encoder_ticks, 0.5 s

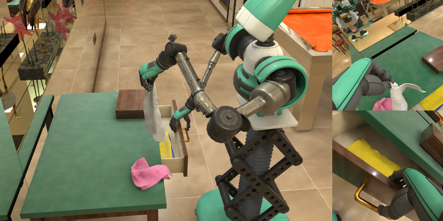R joints 14 72 -65 119 3 -44 81, 312 -254 733, -8 3 -100, 100 1 -8, 53, tips 15 13 125, 21 82 125, 4 82 126, -12 81 122, -27 83 110. L joints 79 38 -56 112 65 -84 62, 484 27 1167, -5 -31 -95, -99 17 0, 0, tips 13 -48 123, 23 -51 126, 2 -48 126, -13 -47 122, -28 -49 109. Torso joints 317. Base. Camera 532 1254 1806, -8 -84 -53, -100 9 0
2206,2865,1304,3405,2078,1544,2972,53,15,13,125,21,82,125,4,82,126,-12,81,122,-27,83,110,2951,2482,1414,3324,2789,1090,2753,0,13,-48,123,23,-51,126,2,-48,126,-13,-47,122,-28,-49,109,317,0,0,2048

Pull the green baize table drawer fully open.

2151,2898,1299,3450,2000,1535,3040,43,15,13,125,20,77,125,4,79,125,-13,80,122,-27,83,110,2952,2483,1415,3330,2789,1087,2756,0,20,-80,105,18,-28,115,5,-37,120,-13,-47,121,-27,-49,109,317,0,0,2048
